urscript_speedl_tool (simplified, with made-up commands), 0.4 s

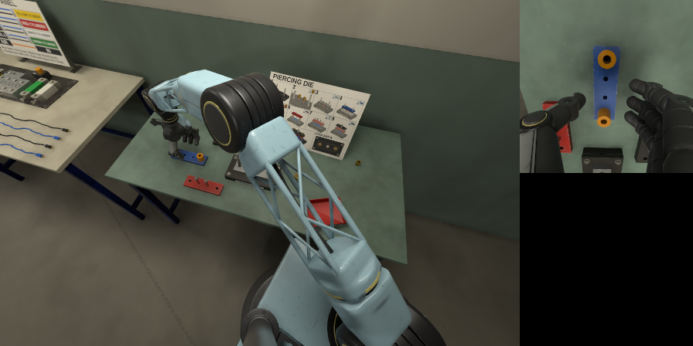R -333 746 574, 0 100 0, 30 0 95, 67, tips 0 -46 176, 30 45 178, 0 44 178, -30 44 178. Camera 821, 0 86 51, 100 0 0

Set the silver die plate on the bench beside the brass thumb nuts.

speedl(in_tool([0.000, -0.001, -0.012, 0.00, 0.00, 0.00]), a=5)
rq_move(139)
set_thumb([0.000, -0.008, 0.002])
set_index([0.000, 0.012, 0.003])
set_middle([0.000, 0.006, 0.002])
set_ring([0.000, 0.014, 0.004])
